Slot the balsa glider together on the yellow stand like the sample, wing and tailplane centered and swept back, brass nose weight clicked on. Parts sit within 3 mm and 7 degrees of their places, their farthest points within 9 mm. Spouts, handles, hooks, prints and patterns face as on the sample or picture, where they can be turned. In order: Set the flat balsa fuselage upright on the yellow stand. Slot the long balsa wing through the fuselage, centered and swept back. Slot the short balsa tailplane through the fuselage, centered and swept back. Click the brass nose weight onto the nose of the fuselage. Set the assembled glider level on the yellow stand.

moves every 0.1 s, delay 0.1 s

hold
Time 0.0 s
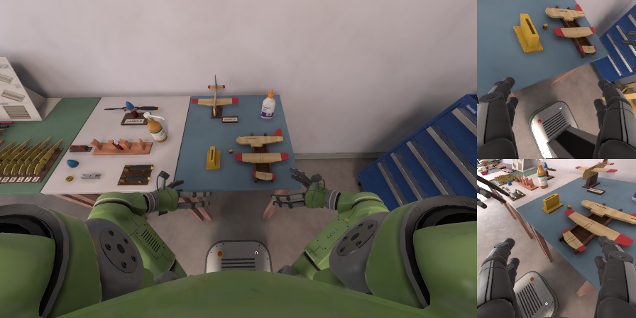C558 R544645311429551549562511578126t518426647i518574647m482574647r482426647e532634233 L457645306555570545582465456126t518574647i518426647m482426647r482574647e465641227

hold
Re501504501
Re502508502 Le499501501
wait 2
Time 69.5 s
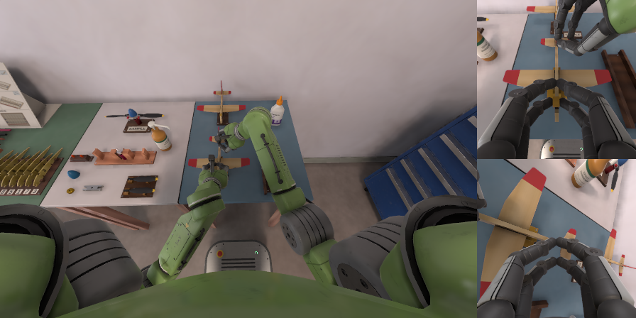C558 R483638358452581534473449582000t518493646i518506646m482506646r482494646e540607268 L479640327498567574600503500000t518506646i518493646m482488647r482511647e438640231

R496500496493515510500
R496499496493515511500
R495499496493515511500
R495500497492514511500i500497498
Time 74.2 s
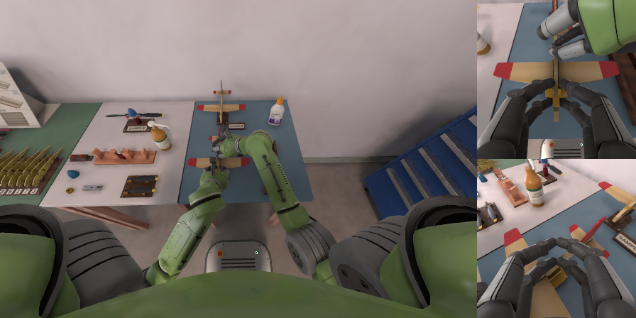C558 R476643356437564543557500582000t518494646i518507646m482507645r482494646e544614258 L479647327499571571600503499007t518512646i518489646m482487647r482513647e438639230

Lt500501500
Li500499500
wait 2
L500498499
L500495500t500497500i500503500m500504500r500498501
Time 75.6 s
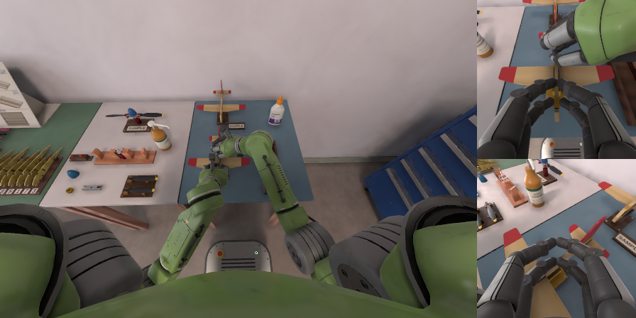C558 R477643356437564544557500582000t518494646i518507646m482506645r482494646e544615258 L479643328499571571600503499000t518506646i518494646m482490648r482512647e439639232

L500506499t500490494i500516491m500522489r500479490
Rr500503499 L500505499t500498498i500505497m500511495r500489495
L500504500t500501499i500500499m500507497r500493497
Lt500501499
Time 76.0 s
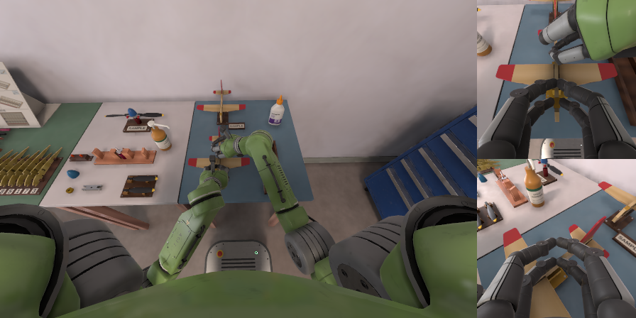C558 R477643356437564544557500582000t518494646i518507646m482506645r482493646e544615258 L479645328499571571600503499000t518507645i518494645m482490647r482512647e438639231

hold
L500501499r500492498
Lt500489495i500515492m500522489r500478490
Lt500480489i500528482m500535478r500465479
Lt500478487i500530479m500538475r500462476
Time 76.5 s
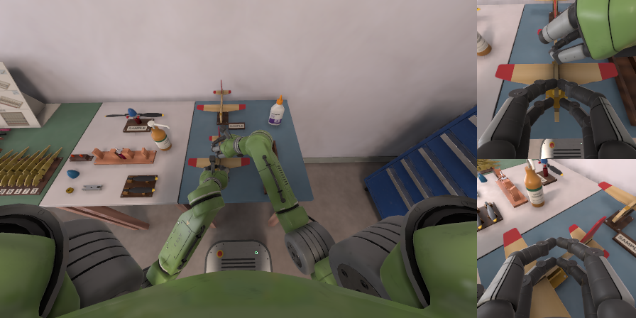C558 R477643356437564544557500582000t518494646i518507646m482506645r482493646e544616259 L479645328499571571600503499000t518506644i518495644m482490647r482512647e438639231

Lt500485492i500521487m500530483r500470484
Lt500493496i500512494m500521490r500479490
Lt500500499i500502499m500511496r500489496
R500504499 L500501500t500503501i500497501m500507498r500493498
R500505499 L500503500
R500506498 L500505500t500501500m500508497
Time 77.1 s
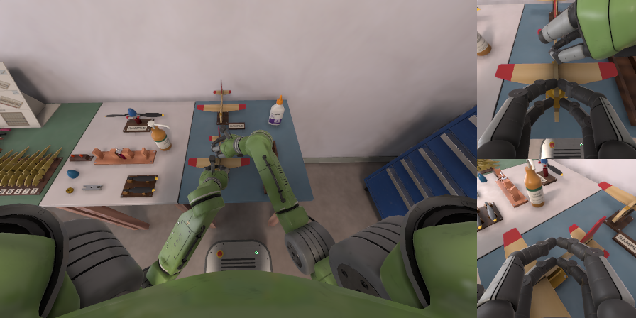C558 R476643357437564544557500582000t518494646i518507646m482506645r482493646e544616259 L479645328499571571600503499000t518508645i518494644m482490647r482512647e438639231

R500507498 L500506500t500490495i500514493m500522489r500479490
R500508499 L500507500t500480488i500528482m500535478r500465479
L500507500t500476485i500532476m500541471r500459472
Lt500483490i500524484m500534479r500467480
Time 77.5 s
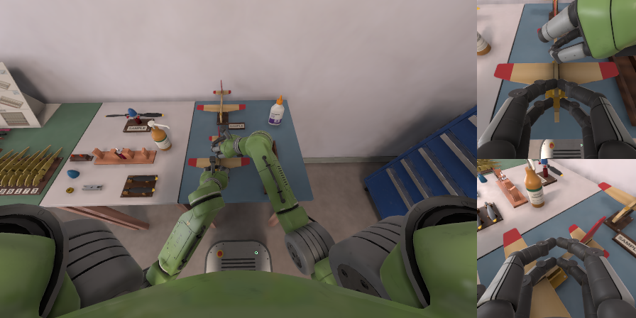C558 R476643357437564544557499582000t518494646i518507646m482506645r482493646e544616259 L479646328499570571600503499000t518506644i518496643m482490647r482511646e438639230

L500506500t500490495i500515492m500526487r500475488
Lt500498498i500505498m500517493r500485494
Lt500504501i500495502m500507498r500494498
Lt500504501r500494498
hold
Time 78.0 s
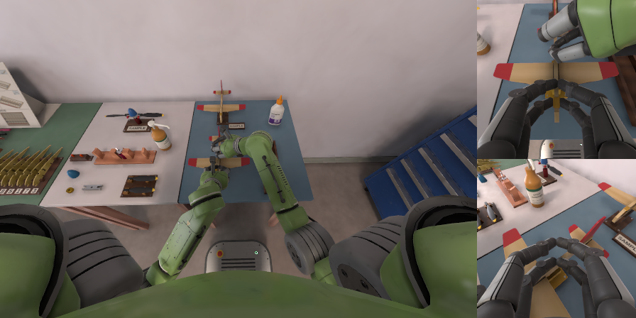C558 R476643357437564544557499582000t518494646i518507646m482506645r482493646e544616259 L479646328499570571600503499000t518508644i518495644m482490647r482511646e438639231

Lt500496499i500505498m500515494r500487495
R501508498 Lt500484492i500522488m500529484r500472485
Lt500475485i500534477m500541472r500460474
R500507499 L500502501t500479487i500529480m500539474r500462475
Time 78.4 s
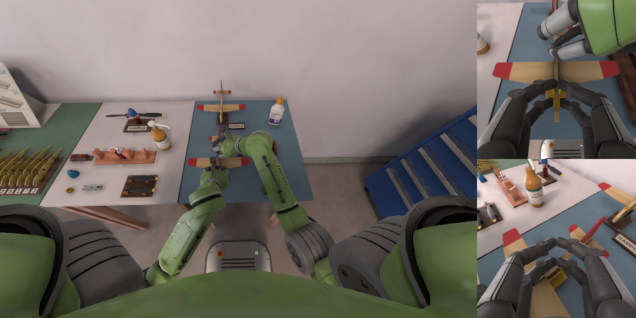C558 R476643357437564544557499582000t518494646i518507646m482506645r482493646e544616259 L479647328499570571600503499000t518507644i518495643m482490647r482511646e437639230

R500505499 L500500500t500486492i500520488m500531482r500470483
R501501498m500498500 L500495499t500494496i500510494m500522489r500479490
R502495498 L500488498t500498499i500504498m500516493r500485494
R506485495t500497500i500502500m500503501r500498500e501500498 L501478494t500504500i500498500m500510495r500491496
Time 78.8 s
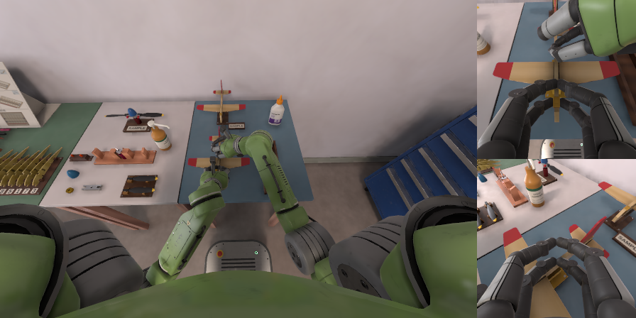C558 R477643356437564544557500582000t518494646i518507646m482507645r482493646e544615258 L479646328499571571600503499000t518507643i518496643m482490647r482511647e438639230

R510476491t500488501i500512501m500514501r500486501e503502496 L501469488t500515502i500485503m500497498r500503498
R516472486t500481501i500519501m500523501r500478501e504503493 L500463483t500523502i500475504m500486499r500512499
R519468484t500483501i500518501m500520501e504501493 L501462481t500519502m500484500r500514500e502495505
R520468485m500512500 L501464483t500510501i500486501m500486501
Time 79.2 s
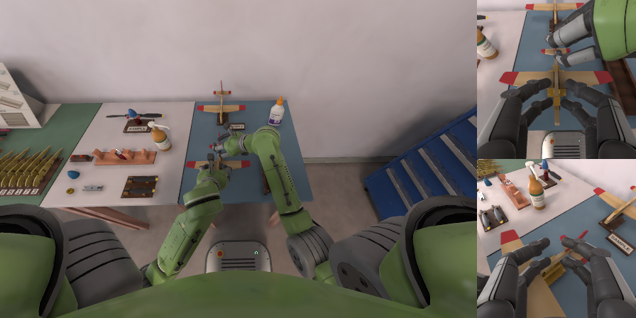C558 R483633352437564544557500582029t518477647i518522647m482525646r482475647e546618255 L479633322499570571600503498036t518527646i518475647m482480646r482521646e439637234

R520469487t500497500i500505500m500504500r500496500 L500466486t500502501i500496500m500493501
R519471488r500500499e502501497 L500472490t500499501m500498500r500502500
R517474489m500499500r500501500e501506501 L500480493t500498500i500501500
R512481492r500501500e500504502 L500490496t500498500
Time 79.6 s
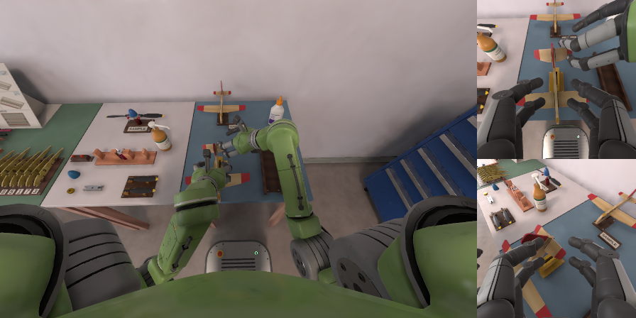C558 R491620346437564544557500582037t518473647i518527647m482528646r482472646e547617253 L479621317499571571600503498041t518529647i518471647m482474647r482526647e442634238

R506488495r500501500 L501496497i500502500
R502495497m500499500 Lt500499500
Ri500499500m500499500r500501500 L500500499t500499500
Rm500498500r500501500
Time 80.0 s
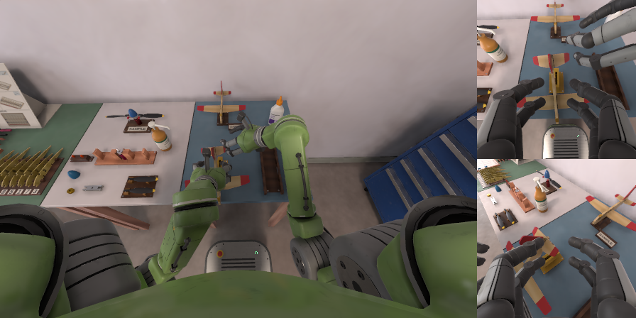C558 R492618345437564544557500582037t518473647i518527647m482528646r482473647e547617254 L479620317499571571600503499039t518527646i518473647m482474646r482526647e442634239

Rr500501500 Lt500499500i500501500
Rr500501500
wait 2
R502500500500499500500 L500503500t500496500i500505500m500505500r500495500
R506502502500498500500 L499509501501499499500e492500492
R515504505500495500500 L497521504502498498500t500496500e483500482
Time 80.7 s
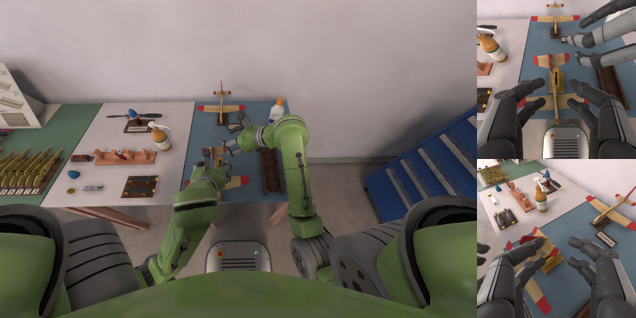C558 R493618345437565543557500582037t518473647i518526647m482526646r482474647e547617254 L479621317499571571600503499035t518526646i518474647m482475646r482526647e442634239

R523507509500492500500 L496533507502497497500t500497500i500506499m500505499r500495499e477499475
R530509512500490500500 L496540511503496496500t500491498i500514496m500513496r500487496
R534509514500488500500 L496540513503496496500t500499499i500503499m500502499r500497499
R536510515500488500500 L497531512503497497500t500501501i500496501m500497501r500503501
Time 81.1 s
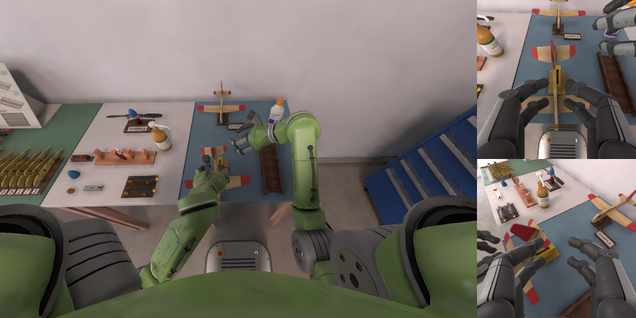C558 R501620349433564536548500588036t518473647i518526647m482526646r482474647e548616258 L478633320499569573600499503021t518520646i518483646m482482645r482518645e435634230

R536509515500488500500 L499519509
R532509513500489500500 L500508504501499499500t500502501i500495501
R527507510500491500500
R518505506500494499500
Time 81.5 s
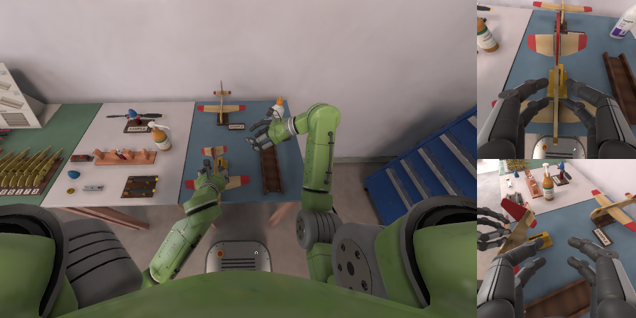C558 R515624354427564524532501595036t518473647i518526647m482526646r482474647e551613269 L477642324498567574600496506025t518521647i518480647m482480646r482520646e433635226

R510502503501497499500
hold
R500500499500500500500
hold
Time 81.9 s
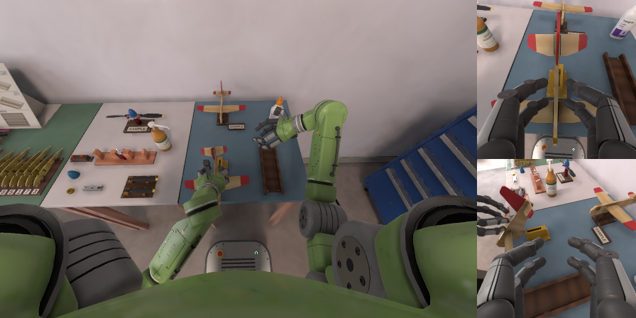C558 R521626356426564520526500597036t518473647i518526647m482526646r482474647e553611273 L477642324498567574600496506026t518521647i518479646m482480646r482521646e433635226

hold
hold
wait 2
L500501501t500498500i500501500m500501500r500499500
L500504504t500496499i500505499m500505499r500495499
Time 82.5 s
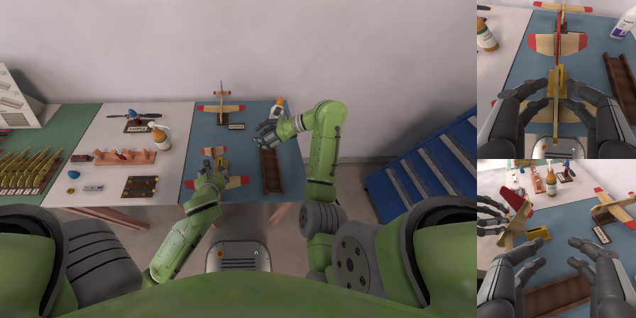C558 R520626356426564520526500597036t518473647i518526647m482526646r482474647e553611273 L477642324498567574600496506026t518521647i518479646m482480646r482521646e433635226

L500508508t500498500i500502500m500501500r500498500
L500510511t500499500i500502500m500502500r500498500
L500510512t500496499i500506498m500506498r500494498
L499509510t500499500i500501500m500501500r500499500
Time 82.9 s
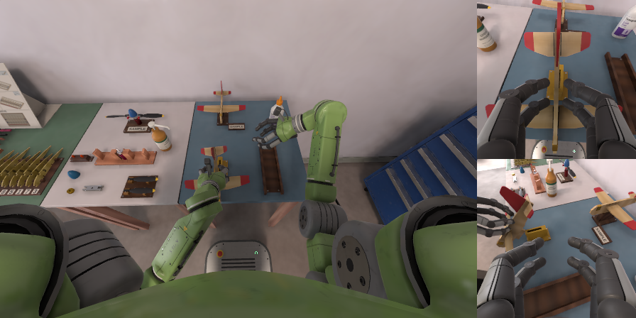C558 R521626357426564520526500597036t518473647i518526647m482526646r482474647e553611273 L477645328498567574600496507021t518519646i518481646m482482646r482518646e435636227

L499506507t500496499i500505499m500505499r500495499
L500503503t500501501i500498502m500498502r500502502
L500501500t500498500i500503500m500502500r500497500
Lt500502501i500498501m500497501r500503501
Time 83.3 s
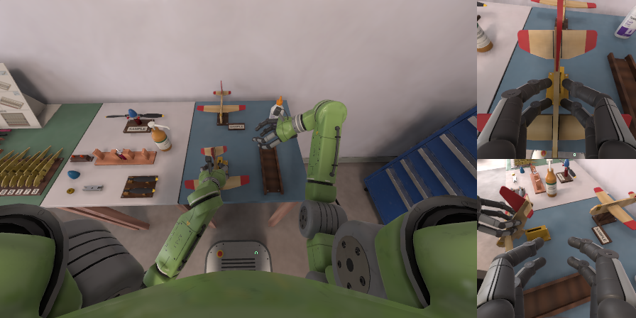C558 R520626356426564520526500597036t518473647i518526647m482526646r482474647e553611273 L476648331498567574600496506014t518515646i518485646m482486646r482514646e437637227

hold
Lt500498500i500502500m500502500r500498500
Lt500495500i500504500m500504500r500496500
Li500505500
Lt500495500i500505500m500504500r500496500
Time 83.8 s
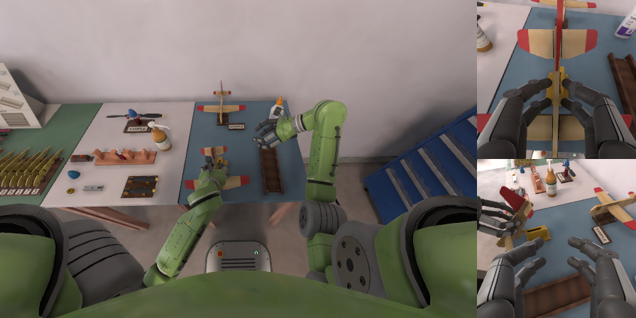C558 R520626356426564520526500597036t518473647i518526647m482526646r482474647e553611273 L476648331498567574600496506012t518514646i518486646m482486646r482514646e437637227

Lt500495500i500505500m500504500r500496500
Lt500495500i500505500m500504500r500496500
Lt500501500i500500499m500499500r500495500
Lt500497498i500506497m500504498r500496498
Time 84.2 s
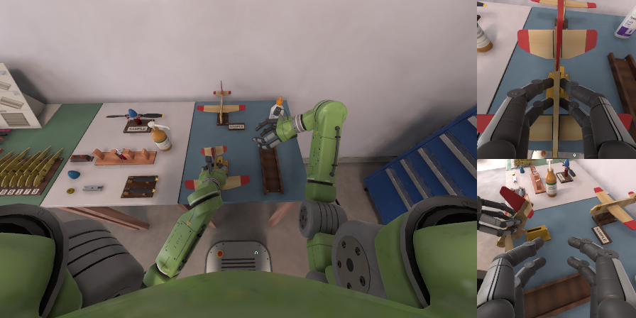C558 R520626356426564520526500597036t518473647i518526647m482526646r482474647e553611273 L476648331498567574600496506005t518510647i518489647m482489647r482511647e437637227

Lt500493497i500511495m500510496r500491496
Lt500490495i500514494m500514494r500489494
hold
Lt500491496
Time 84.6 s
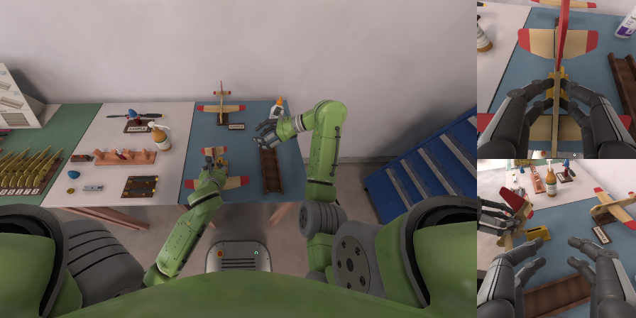C558 R520626356426564520526500597036t518473647i518526647m482526646r482474647e553611273 L476648331498567574600496506003t518509647i518490646m482490646r482509646e437637227

hold
hold
L500499499t500487494i500519491m500518492r500483492
L500497499t500486494i500521490m500520491r500481491
L500493499t500486493m500520490r500481490
